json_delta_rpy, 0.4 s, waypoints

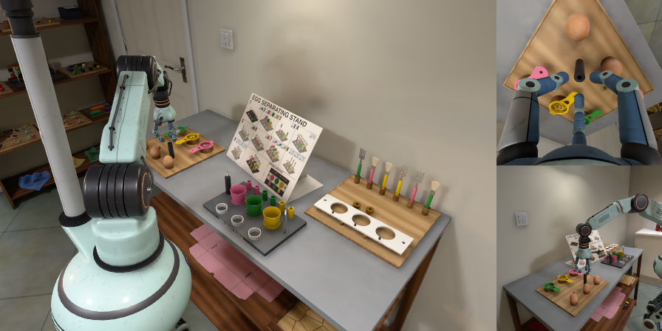R 410 514 930, 0 -1 -100, -24 97 -1, 38, tips 0 -27 147, 24 14 147, -24 14 147. Base. Camera -199 -613 1596, 58 60 -55, 71 -70 -2

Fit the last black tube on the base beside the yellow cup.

{"arm": {"position": {"x": -1.6, "y": -1.0, "z": -13.2}, "rotation": {"roll": 0.4, "pitch": 0.3, "yaw": 0.0}, "grip": 0.21, "thumb": {"thumb_x": 0.0, "thumb_y": 4.5, "thumb_z": -1.0}, "index": {"index_x": -5.0, "index_y": -2.5, "index_z": -1.0}, "middle": {"middle_x": 4.5, "middle_y": -2.5, "middle_z": -1.0}}, "base": {"forward": 0.0, "left": -0.2, "turn_left": 0.0}}
